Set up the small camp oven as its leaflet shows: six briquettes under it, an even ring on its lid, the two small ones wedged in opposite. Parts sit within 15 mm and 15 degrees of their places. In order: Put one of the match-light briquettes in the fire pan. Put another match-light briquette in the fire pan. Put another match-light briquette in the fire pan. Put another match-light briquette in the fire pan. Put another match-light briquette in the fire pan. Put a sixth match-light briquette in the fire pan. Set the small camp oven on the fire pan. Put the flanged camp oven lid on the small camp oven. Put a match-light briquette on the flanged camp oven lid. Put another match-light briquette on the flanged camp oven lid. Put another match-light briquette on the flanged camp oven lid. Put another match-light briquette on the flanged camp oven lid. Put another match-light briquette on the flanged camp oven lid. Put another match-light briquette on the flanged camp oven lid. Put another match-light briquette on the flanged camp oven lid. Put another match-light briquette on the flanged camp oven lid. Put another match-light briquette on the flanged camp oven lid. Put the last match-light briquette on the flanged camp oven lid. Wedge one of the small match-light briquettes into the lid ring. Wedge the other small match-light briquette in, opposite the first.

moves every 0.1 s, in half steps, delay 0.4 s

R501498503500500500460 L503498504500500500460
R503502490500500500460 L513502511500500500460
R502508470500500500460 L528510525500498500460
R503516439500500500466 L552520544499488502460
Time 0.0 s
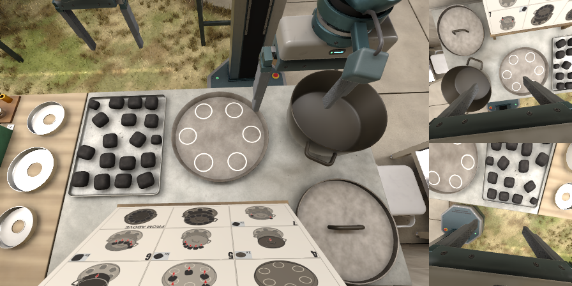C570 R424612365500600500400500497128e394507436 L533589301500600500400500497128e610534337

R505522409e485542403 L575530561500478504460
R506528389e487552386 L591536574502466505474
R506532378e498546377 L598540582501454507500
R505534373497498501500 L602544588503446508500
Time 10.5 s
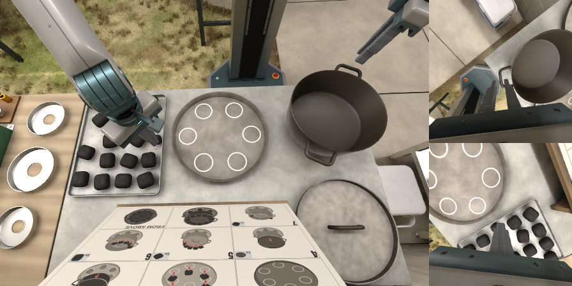C570 R449639300500600500438500421000e415526364 L598618355486599499456493411022e690551376

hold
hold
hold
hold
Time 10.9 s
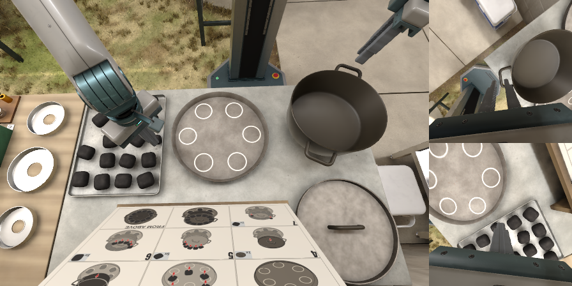C570 R449639300500600500438500421000e415526364 L598618355486599499456493411022e690551376

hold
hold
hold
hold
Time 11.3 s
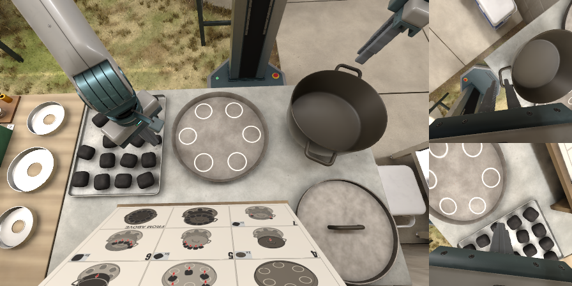C570 R449639300500600500438500421000e415526364 L598618355486599499456493411022e690551376

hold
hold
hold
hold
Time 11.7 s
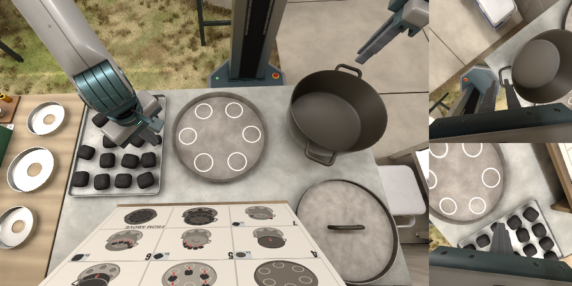C570 R449639300500600500438500421000e415526364 L598618355486599499456493411022e690551376

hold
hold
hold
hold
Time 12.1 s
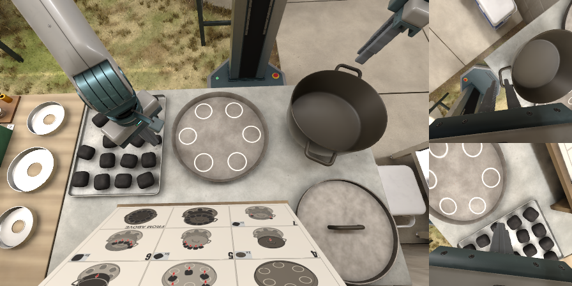C570 R449639300500600500438500421000e415526364 L598618355486599499456493411022e690551376

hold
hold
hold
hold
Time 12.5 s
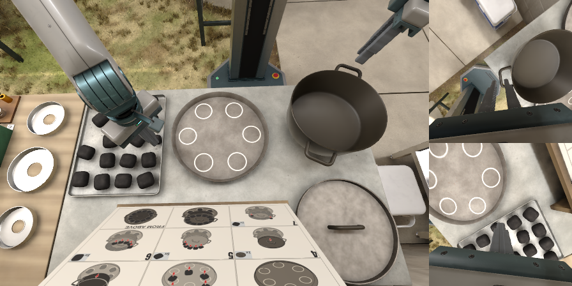C570 R449639300500600500438500421000e415526364 L598618355486599499456493411022e690551376

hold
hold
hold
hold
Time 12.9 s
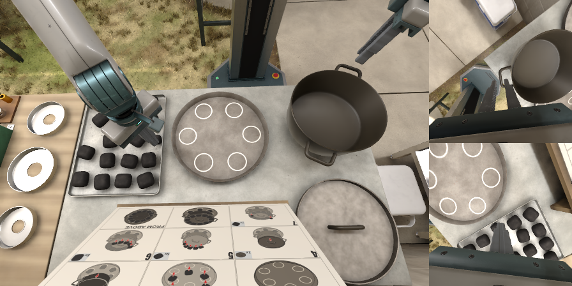C570 R449639300500600500438500421000e415526364 L598618355486599499456493411022e690551376

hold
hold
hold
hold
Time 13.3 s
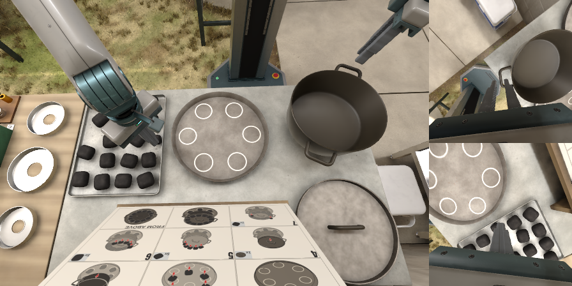C570 R449639300500600500438500421000e415526364 L598618355486599499456493411022e690551376

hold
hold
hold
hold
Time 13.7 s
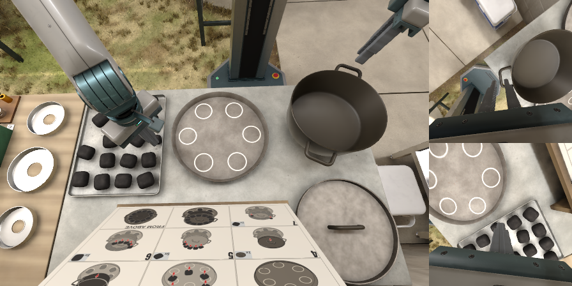C570 R449639300500600500438500421000e415526364 L598618355486599499456493411022e690551376

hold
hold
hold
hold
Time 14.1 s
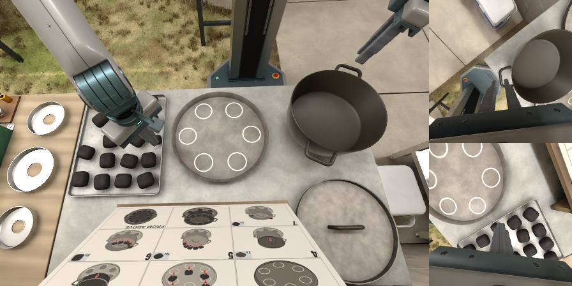C570 R449639300500600500438500421000e415526364 L598618355486599499456493411022e690551376

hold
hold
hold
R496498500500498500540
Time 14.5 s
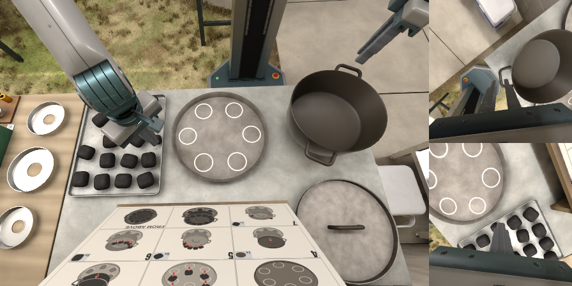C570 R449639300500600500438500421000e415526364 L598618355486599499456493411022e690551376

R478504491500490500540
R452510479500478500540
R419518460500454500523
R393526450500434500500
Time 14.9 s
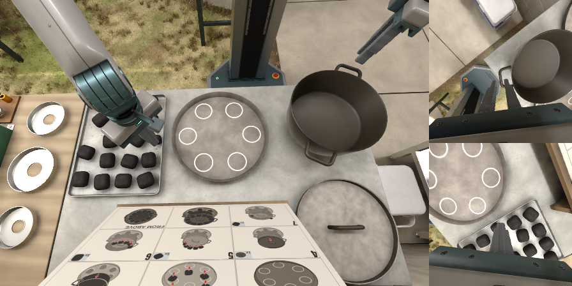C570 R449639300500600500438500421000e415526364 L598618355486599499456493411022e690551376

R395524451498436499500
R412520461498450499500
R444510477
R471504490
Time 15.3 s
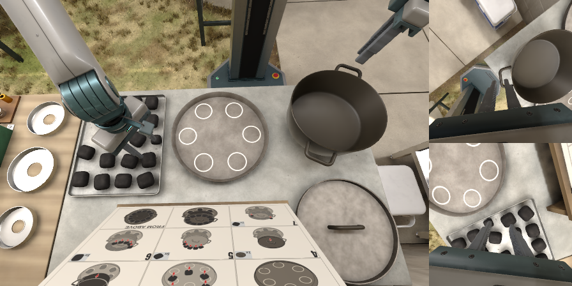C570 R441641296500600500451500413051e413530364 L598618355486599499456493411022e690551376

R490500497
R496498498499498502500
hold
hold
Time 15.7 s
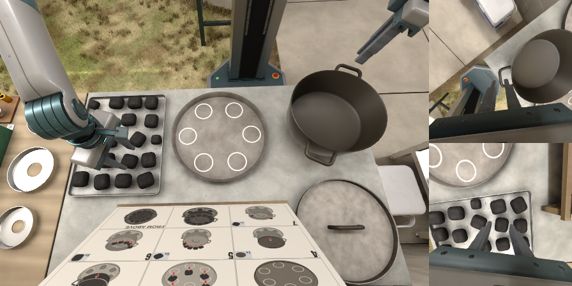C570 R428644290501600500476500403051e410538364 L598618355486599499456493411022e690551376

R501516503500498500500
R501534503e518504482
R501542503500498500500e526502475
R501538503e528496474
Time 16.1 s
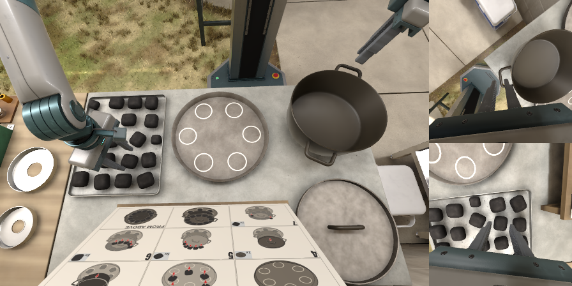C570 R427644289500600500477500403051e410539364 L598618355486599499456493411022e690551376

hold
R499510502
hold
hold
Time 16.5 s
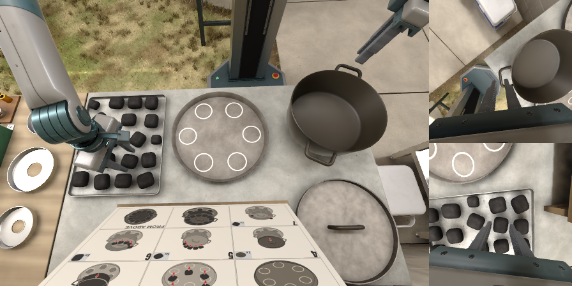C570 R427649289500600500478500402051e411539362 L598618355486599499456493411022e690551376

hold
R501498503
R501498503500500500460
R501498503500500500460
R501498503500500500490
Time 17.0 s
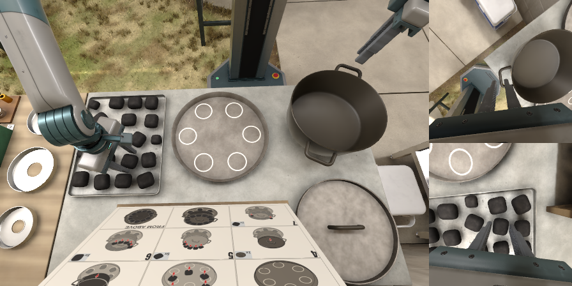C570 R427652289500600500478500402051e414538360 L598618355486599499456493411022e690551376

R501498503500500500490
R501494503500500500490
R501474503
R506450505498502499500
R531432518498520499500
R560428532500542500500
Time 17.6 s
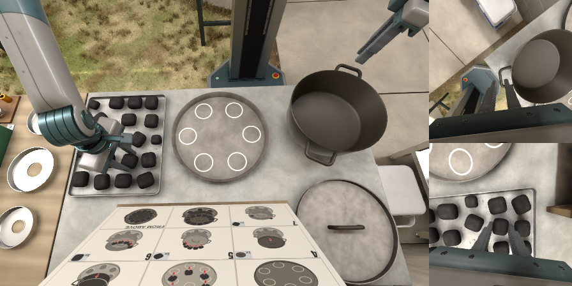C570 R427652289500600500478500402043e414539360 L598618355486599499456493411022e690551376

R585444544500568500500
R600464551502588501500e548426493
R602484555502600501500e560430483
R604492556503606499500e571430477
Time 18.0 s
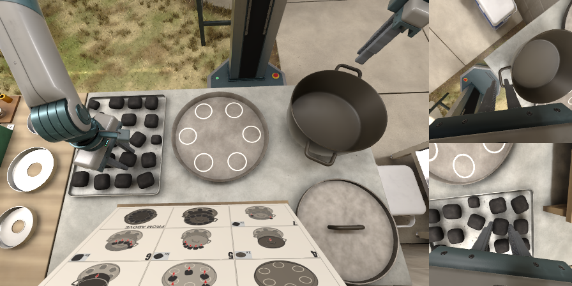C570 R428646290500600500475500403043e413535363 L598618355486599499456493411022e690551376

R600496556501604498500
R598498555501602498500e569448478
R600506556501596498500e548476479
R603518558501588498500e527506477
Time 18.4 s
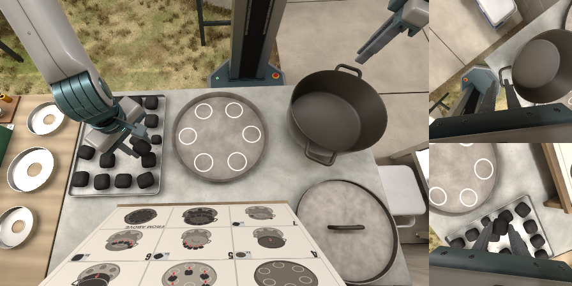C570 R443640297500600499437499422043e419523363 L598618355486599499456493411022e690551376

R588536548501566498500e505536476
R563554535501540498500e486562473
R535560519e479572474
R515554510e478564480
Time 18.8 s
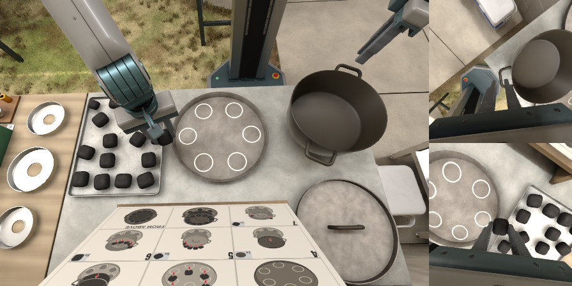C570 R459640305500600499405499468043e429513360 L598618355486599499456493411022e690551376

R504536504498504499500e487546487
R503518504
hold
hold
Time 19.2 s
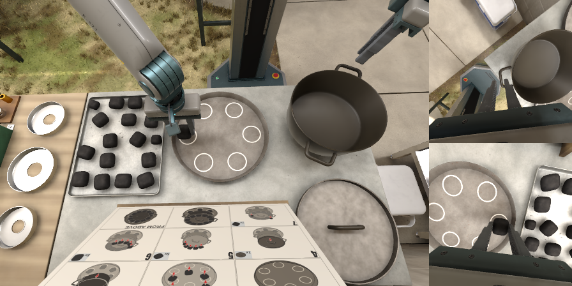C570 R471647311500600500400500496043e429519356 L598618355486599499456493411022e690551376

hold
hold
hold
hold
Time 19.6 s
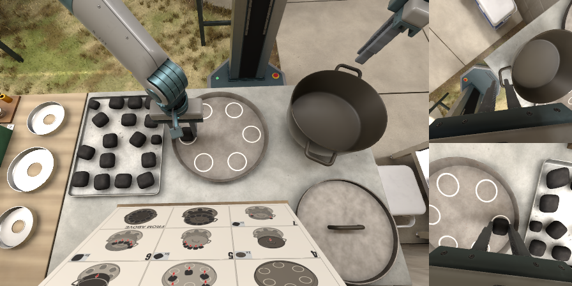C570 R471652312500600500400500498043e428525355 L598618355486599499456493411022e690551376

R497498501
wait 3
R499500502500500500512
hold
hold
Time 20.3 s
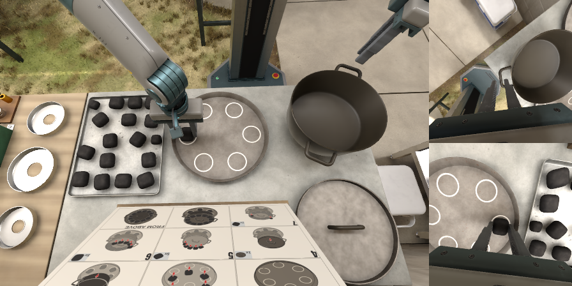C570 R471652312500600500400500498043e427525355 L598618355486599499456493411022e690551376

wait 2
R501486503e489506504
R501470503e479506512
R498442504e470494525
R494418504
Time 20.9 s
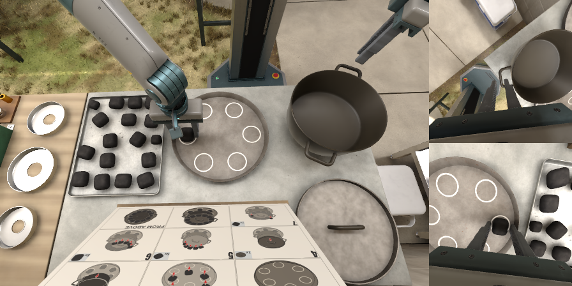C570 R471652312500600500400500498055e427525355 L598618355486599499456493411022e690551376

R479404510
R463404517
R454420522
R454442522
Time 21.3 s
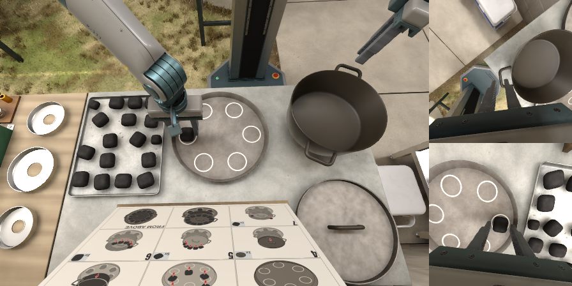C570 R471647312500600500400500498055e425525357 L598618355486599499456493411022e690551376

R466466515
R482482509
hold
hold
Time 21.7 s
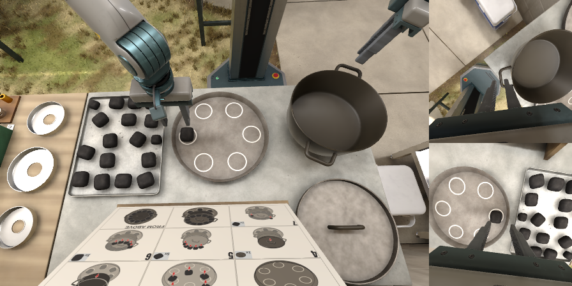C570 R466632314500600499400500498055e418519366 L598618355486599499456493411022e690551376

hold
hold
R499498502
R497498501
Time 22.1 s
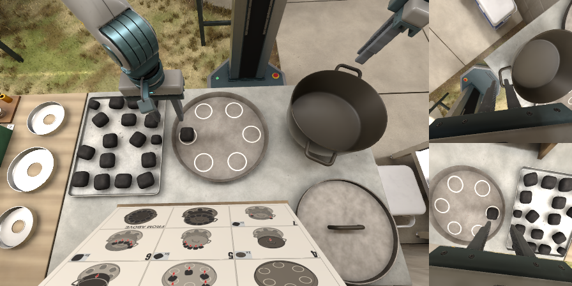C570 R462629315500600500400500498055e414517370 L598618355486599499456493411022e690551376

R495496502
R487492503499502502500
R483490503499506502500
R476486504498508504500
R469484505498510504500
R462480506497510505500
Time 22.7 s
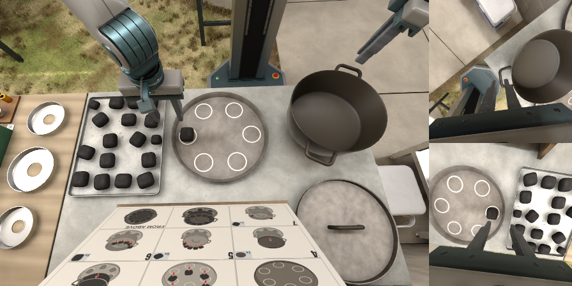C570 R462629315500600500400500498055e414517371 L598618355486599499456493411022e690551376

R455478505496512504500e491484522
R450474507495516506500e489482528
R445472508495518506500e487482531
R439470510496520507500e482484536
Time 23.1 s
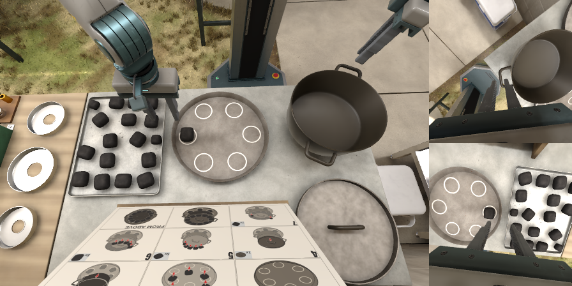C570 R459628315499600499400499501055e413516373 L598618355486599499456493411022e690551376

R434468512496522507500e483482539
R430466515495522506500e481482542
R426466519495524506500e479482548
R423464525495526506500e479484552
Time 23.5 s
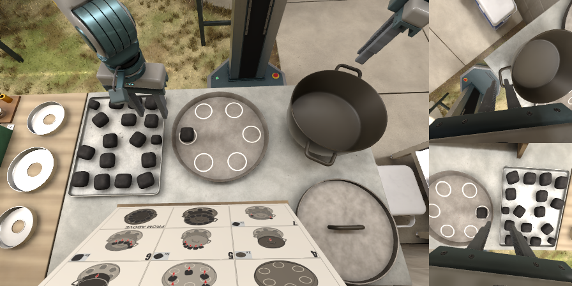C570 R451624316496600497401496509055e410514378 L598618355486599499456493411022e690551376

R421464528495528506500e477486556
R420466532495530506500e476488557
R421466534495532506500e475490559
R421468539496532504500e474494561
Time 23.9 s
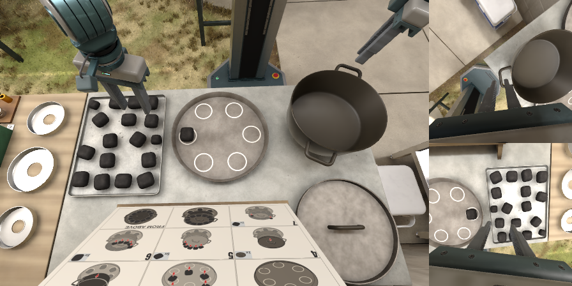C570 R440619318492600495403493522055e406511386 L598618355486599499456493411022e690551376

R422472542494534504500e474498565
R423474547495534502500e474502567
R426478551495534502500
R430482552496536500500
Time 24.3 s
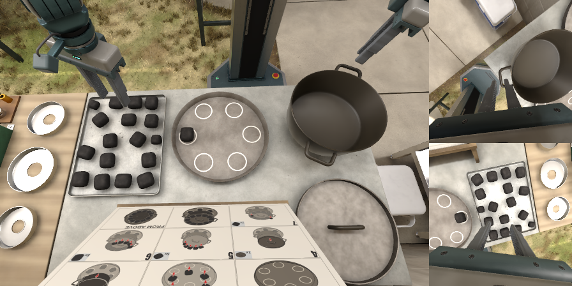C570 R427614322488599494408492537055e402509396 L598617355486599499456493411022e690551376

R433488554496536500500
R437494556496536498500
R443498557497536496500e473526565
R449504558498536495500e471532564
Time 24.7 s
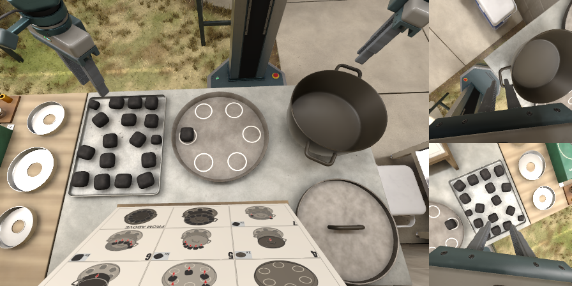C570 R415609329486599493416493554055e397509408 L598618355486599499456493411022e690551376

R456508557496534494500e472538562
R462514555496534494500e473542558
R470520552499532493500e474548552
R478524549500532491500e475552546
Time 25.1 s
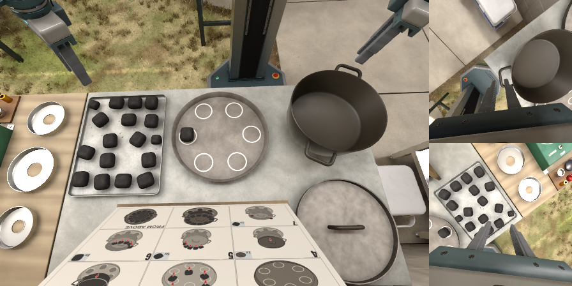C570 R404608338486599493429495570055e392513420 L598618355486599499456493411022e690551376

R485528544500530491500e475556541
R491530540500530491500e475560537
R498534535501528489500e476564531
R505536531501526489500e478568527
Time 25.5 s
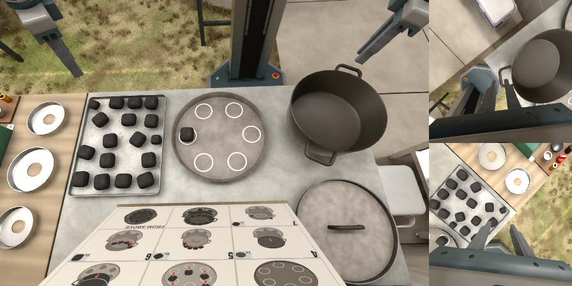C570 R397610346489599493443500582055e387519431 L598618355486599499456493411022e690551376

R512538526501524489500e480570519
R517536520501522489500e481570515
R522536515503520490500e483572503
R527536509503520490500e484570501
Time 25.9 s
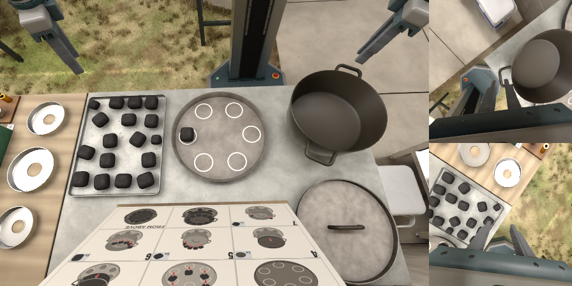C570 R395615353494600494458503591055e384528438 L598617355486599499456493411022e690551376

R530534506503518490500e487570491
R533532501503516490500e489562486
R535528497504514491500e490558484
R537526494504512493500e492560476
